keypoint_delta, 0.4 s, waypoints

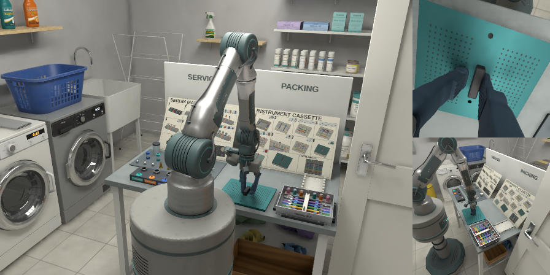R 180 763 1318, 1 100 1, -91 1 42, 24. Base. Camera 786, 1 37 93, 100 -2 0

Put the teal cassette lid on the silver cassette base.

R501500500485500506510499494 B500500500
